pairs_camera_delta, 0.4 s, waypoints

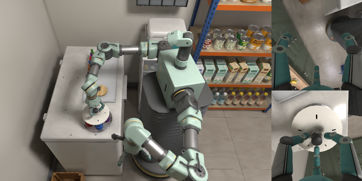R -260 123 1343, -3 61 80, 68 60 -43, 48, tips 0 -32 146, 27 16 146, -28 16 147. L -15 300 1014, -3 61 79, -21 -78 59, 142, tips 0 82 147, 71 -41 147, -71 -41 147. Base. Camera 1275, 3 -61 -79

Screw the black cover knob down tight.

R: position x=+0 y=+0 z=+1 rotation rx=+1.8 ry=-36.8 rz=-48.0 grip=+1 thumb thumb_x=+0 thumb_y=+1 thumb_z=+0 index index_x=+0 index_y=+0 index_z=+0 middle middle_x=+0 middle_y=+0 middle_z=+0 | L: position x=+0 y=+0 z=+0 | base forward=+0 left=+0 turn_left=+0.0
